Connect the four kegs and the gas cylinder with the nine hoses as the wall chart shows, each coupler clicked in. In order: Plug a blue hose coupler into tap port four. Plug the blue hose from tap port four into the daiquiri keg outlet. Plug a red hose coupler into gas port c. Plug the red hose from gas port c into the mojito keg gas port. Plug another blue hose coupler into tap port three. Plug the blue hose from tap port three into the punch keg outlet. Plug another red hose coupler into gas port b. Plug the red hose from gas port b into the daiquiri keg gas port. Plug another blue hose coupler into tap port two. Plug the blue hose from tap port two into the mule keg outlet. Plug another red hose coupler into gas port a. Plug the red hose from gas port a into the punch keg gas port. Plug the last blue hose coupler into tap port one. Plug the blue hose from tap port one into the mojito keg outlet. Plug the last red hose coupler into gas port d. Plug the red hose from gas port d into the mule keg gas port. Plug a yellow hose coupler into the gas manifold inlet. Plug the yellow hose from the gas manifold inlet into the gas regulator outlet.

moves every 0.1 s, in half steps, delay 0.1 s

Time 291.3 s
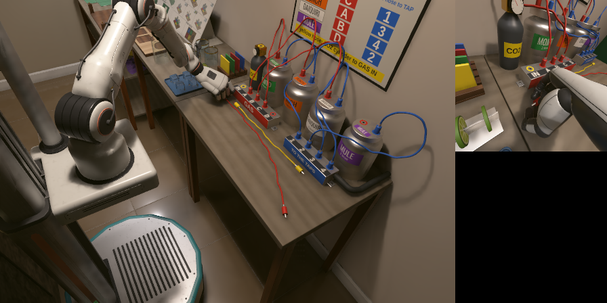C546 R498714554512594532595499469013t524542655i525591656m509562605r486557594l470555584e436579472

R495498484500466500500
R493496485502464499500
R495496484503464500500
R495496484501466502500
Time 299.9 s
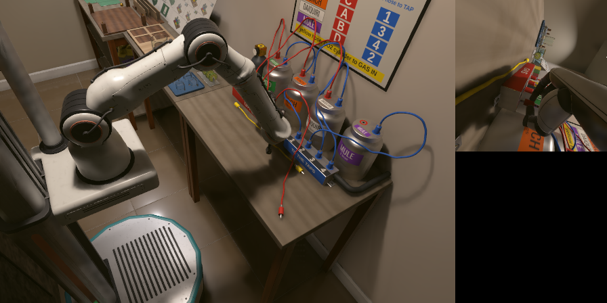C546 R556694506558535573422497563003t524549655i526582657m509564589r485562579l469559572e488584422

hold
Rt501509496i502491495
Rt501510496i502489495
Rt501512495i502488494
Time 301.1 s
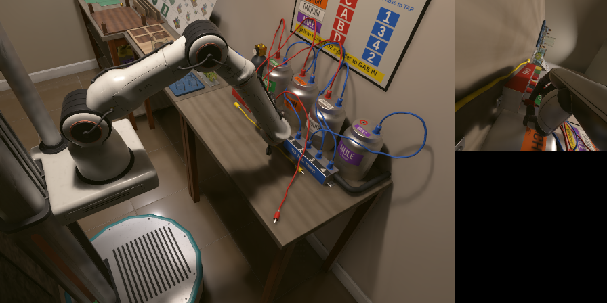C546 R556695506558535573422497563001t524551654i527582657m509564589r485562579l469559572e489585422

R501514494
R502518496
R502520496
R501522494
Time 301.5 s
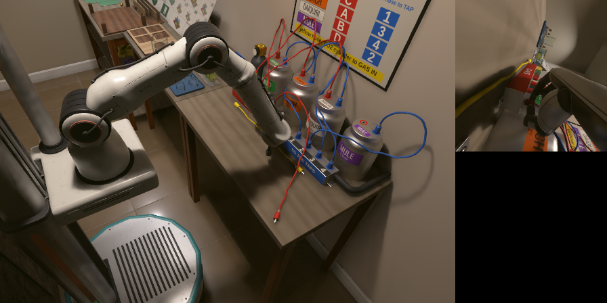C546 R556697506558535573422496563001t523551654i527582657m509564589r485562579l469559572e489587422

R502520496499500498500
R502520496
hold
hold
hold
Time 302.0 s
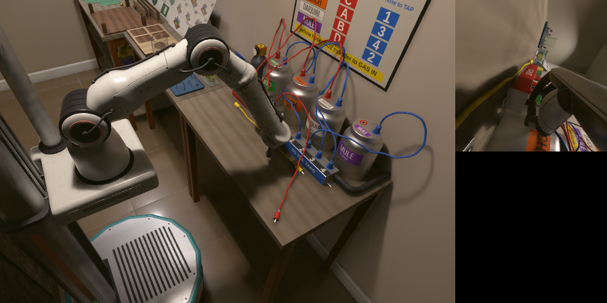C546 R557698505558535573422497563001t521552653i527583657m509564589r485562579l469559572e490588422

R500508497500500500500t503509496i501488495
R499500498t500502499i500498499l500500501
R497498497t500499500i500501500l500500501
R495496491t500499500i501501500l501500500
R488494482t500498500i500501500l500500499
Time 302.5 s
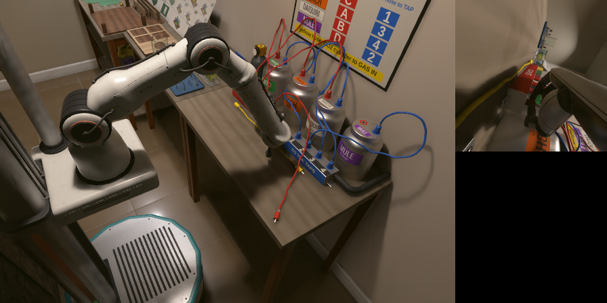C546 R556698505558536573422497563004t521550653i526585657m509564589r485562579l468559572e489587422

R477492472t500497500i500501499
R470488463t501494500i499506499m500499505r500498503l501498503
R465488456t502495501m500497510r500498504
R465486446499498508500t503496501i499504500m500497511r500497509l502497508
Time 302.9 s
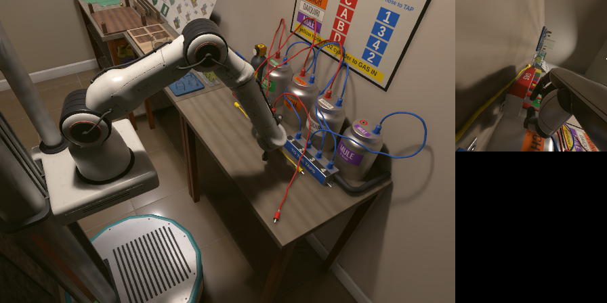C546 R550696497558535573422497563010t522545654i526590656m509563594r486560582l469557574e488582418

R465482434498496517500m500499510r500499506l501499505
R464476414494494525500m500500506
R462474392492492532500t500499500i499500500m499501504r500500503l501500502
R469472381489488532500l501500502
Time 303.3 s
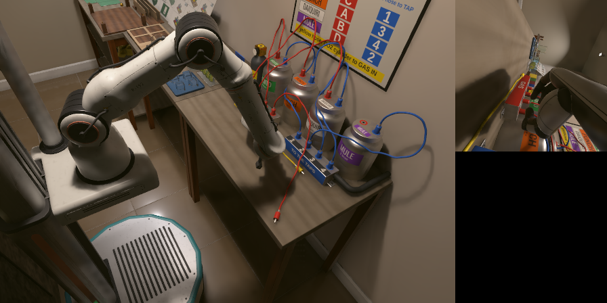C546 R542692479549547574422486561012t524543654i525591656m509562604r486559588l469556580e485574407

R478476379485484530500r500500503l500500502
R491478384479482528500m500500501r500500503l500500503
R501480386473480524500
R510482392466480522500r500499502l501500502
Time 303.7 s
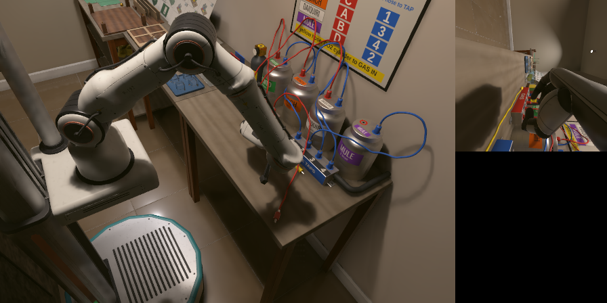C546 R537688453529564571418478553013t524542654i524591657m509562605r486559592l469556583e483572396

R518484391459478520500l501500501
R523486394453478518500r500499501
R527488396446480515500
R530490394440482515500
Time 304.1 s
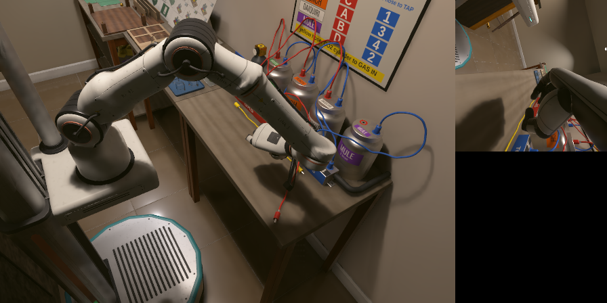C546 R541687429509587549413483546013t524542654i524591657m509562605r486558594l470556584e484573393

R531496395439484513500
R533506394436490513500
R533522397433494513500
R529548405433494513500
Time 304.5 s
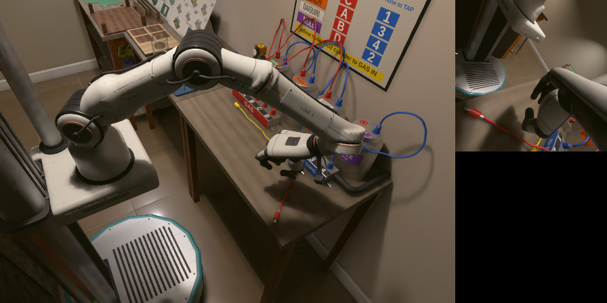C546 R547689403495600507410493544013t524542654i524591657m509562605r486557594l470556584e490582395

R524572422439494513500
R515582452449492510500
R505574481462490507500
R500542497478494502500
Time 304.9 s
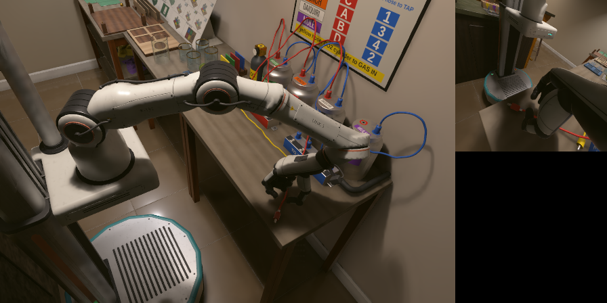C546 R550705390486595472409498540013t524542654i524591657m509562605r486557594l470556584e498602399

hold
hold
hold
hold
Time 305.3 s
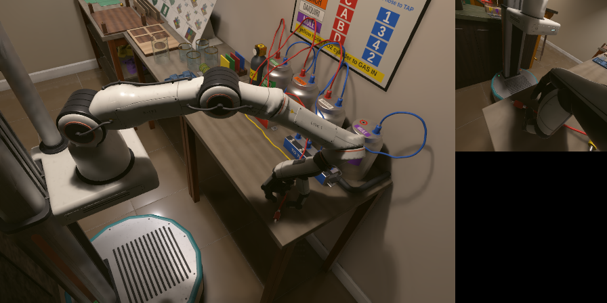C546 R550706389486594468408500540013t524542654i524591657m509562605r486557594l470556584e498603400

hold
R498500501
hold
R498500501
hold
R498498501
hold
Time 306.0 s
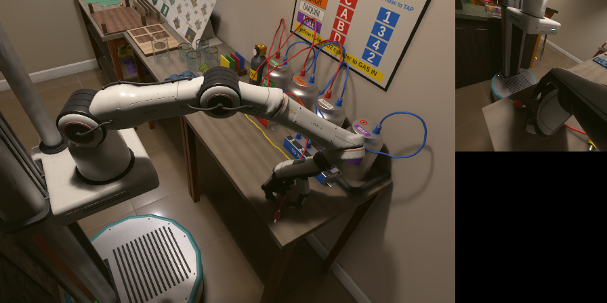C546 R550707390487594468408500540013t524542654i524591657m509562605r486557594l470556584e498604401

R494504492500498500500
R488516479500496500500
R485524471500496500500
R486526473
R489524480
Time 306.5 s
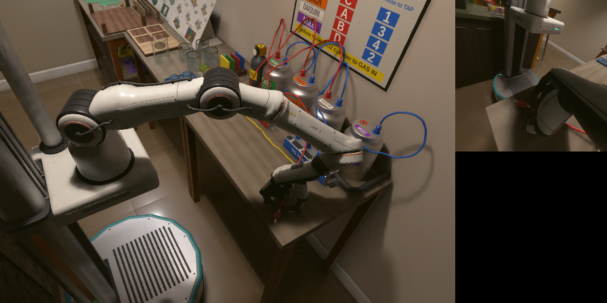C546 R548711385487594468407500538013t524542654i524591657m509562605r486557594l470556584e499604399

R494520489
R496514495
R497506500
hold
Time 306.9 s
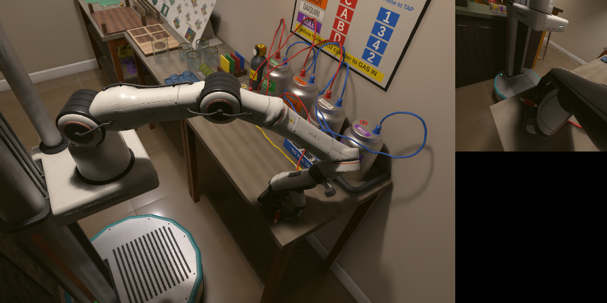C546 R548715383487594468407500537013t524542654i525591656m509562605r486557594l470556584e499606398

hold
Rt500505501i500495501
R498502501
hold
Rt500502500i501495500
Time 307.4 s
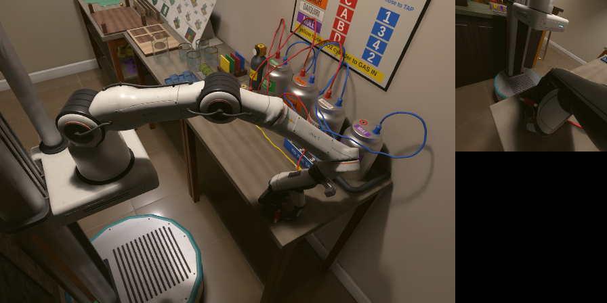C546 R548715383487594468407500537006t524547655i525587657m509562605r486557594l470556584e499606398

Rt500502500i501495500
Ri501495500
Rt500498500i499500500
Rt500504498i500495497m500500498r500500498l500500499
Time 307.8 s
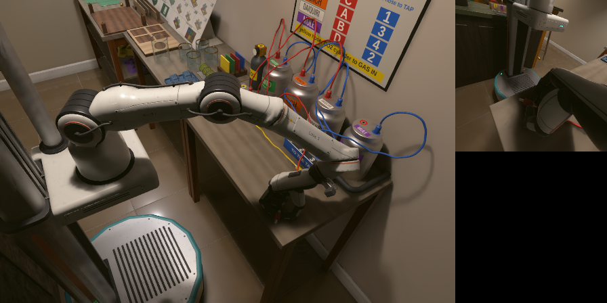C546 R548715383487594468407500537004t525548654i526583657m509562605r486557594l470556584e499606398

Rt501511495i502489494m500500495r500500496l500500496
Rt501516493i503484492r500500496l501501496
R496500501m500500495r500500496l501501496
Rt502516494i503485493m500500496r500500496l501501497
